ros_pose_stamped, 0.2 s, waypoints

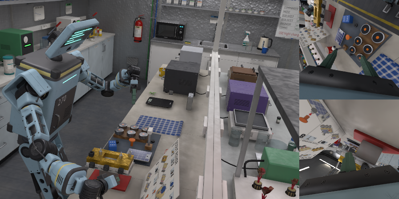R 544 -411 102, 26 91 -33, -78 -1 -63, 0. L 447 236 236, 23 -62 -75, -20 72 -66, 72. Base. Camera 846 -1487 953, -16 92 -37, 98 20 9
right_pose: {position: {x: 0.5443, y: -0.4107, z: 0.1016}, orientation: {x: -0.693, y: 0.433, z: 0.161, w: 0.554}}
right_gripper: {position: 0.0000}
left_pose: {position: {x: 0.4473, y: 0.2357, z: 0.2359}, orientation: {x: -0.137, y: 0.925, z: -0.347, w: 0.071}}
left_gripper: {position: 0.0720}
base: {forward: 0.0000, left: 0.0000, turn_left: 0.000}

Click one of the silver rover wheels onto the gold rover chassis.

right_pose: {position: {x: 0.5441, y: -0.4107, z: 0.1016}, orientation: {x: -0.692, y: 0.433, z: 0.161, w: 0.554}}
left_pose: {position: {x: 0.4696, y: 0.2335, z: 0.2097}, orientation: {x: -0.101, y: 0.947, z: -0.283, w: 0.112}}
